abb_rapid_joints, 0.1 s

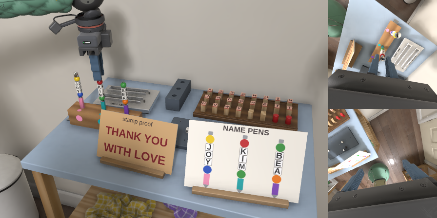R joints 121 50 -96 103 -67 102 -125, 717 -254 328, 0 0 -100, 0 -100 0, 110. L joints 123 61 -116 107 -74 88 -18, 727 385 168, 0 0 -100, 87 49 0, 19. Torso joints 486. Camera 154 -184 553, 71 46 -54, 52 -85 -3
T_ROB_R: MoveAbsJ [120.6,49.7,-96.4,103.0,-67.2,101.8,-125.4], vmax, fine, tool0;
T_ROB_R: g_MoveTo 110.0;
T_ROB_L: MoveAbsJ [123.2,60.6,-116.1,107.1,-74.2,88.3,-18.0], vmax, fine, tool0;
T_ROB_L: g_MoveTo 19.2;
Set_torso [486.1];

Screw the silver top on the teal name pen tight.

T_ROB_R: MoveAbsJ [120.5,49.7,-96.5,103.1,-67.2,101.8,-125.4], vmax, fine, tool0;
T_ROB_L: MoveAbsJ [123.9,60.4,-117.1,107.1,-74.0,87.7,7.0], vmax, fine, tool0;
Set_torso [487.0];
